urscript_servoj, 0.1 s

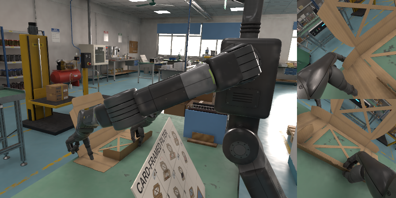R joints 63 27 -100 94 33 -63 93, 449 -55 14, -15 12 -98, 98 -8 -16, 0, tips 15 39 123, 24 49 123, 5 51 122, -10 42 56, -21 41 51. L joints 64 33 -89 64 63 -35 34, 602 191 35, -7 -12 -99, -98 18 5, 96, tips 15 12 123, 23 -102 126, 7 -106 125, -10 -40 66, -21 -39 60. Torso joints 386. Base. Camera -6 856 502, 40 -89 -23, -91 -41 4
servoj([1.1012, 0.4680, -1.7427, 1.6445, 0.5786, -1.1008, 1.6227]) # right
rq_move(255) # right
set_thumb([0.015, 0.039, 0.123]) # right
set_index([0.024, 0.049, 0.123]) # right
set_middle([0.005, 0.051, 0.122]) # right
set_ring([-0.010, 0.042, 0.056]) # right
set_little([-0.021, 0.041, 0.051]) # right
servoj([1.1225, 0.5754, -1.5485, 1.1114, 1.1079, -0.6170, 0.5849]) # left
rq_move(0) # left
set_thumb([0.015, 0.012, 0.123]) # left
set_index([0.023, -0.102, 0.126]) # left
set_middle([0.007, -0.106, 0.125]) # left
set_ring([-0.010, -0.040, 0.066]) # left
set_little([-0.021, -0.039, 0.060]) # left
set_torso([0.386])
set_base([0.000, 0.000, 0.0000])

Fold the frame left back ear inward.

servoj([1.0841, 0.4626, -1.7523, 1.6297, 0.5756, -1.0909, 1.6257]) # right
set_thumb([0.020, 0.074, 0.104]) # right
set_index([0.020, 0.037, 0.117]) # right
set_middle([0.005, 0.038, 0.116]) # right
set_little([-0.021, 0.040, 0.052]) # right
servoj([1.1112, 0.6416, -1.5751, 1.3064, 0.9014, -0.6567, 0.8364]) # left
set_thumb([0.016, 0.012, 0.123]) # left
set_index([0.024, -0.108, 0.124]) # left
set_base([0.000, 0.000, -0.0001])
